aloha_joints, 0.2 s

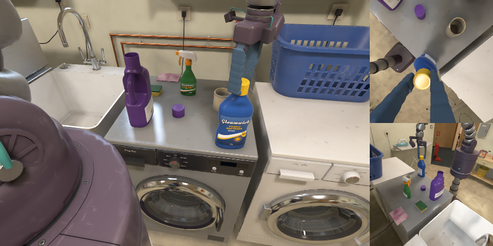R joints 15 16 15 18 -23 20 96, 517 -309 1096, -1 0 -100, 84 -54 -1, 48. Torso joints 384. Camera -53 -215 1397, 76 12 -64, 16 -99 -1
[0.268, 0.275, 0.265, 0.307, -0.406, 0.353, 1.681, 0.41, 0.384]

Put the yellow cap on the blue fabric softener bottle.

[0.270, 0.275, 0.261, 0.309, -0.410, 0.351, 1.687, 0.54, 0.384]
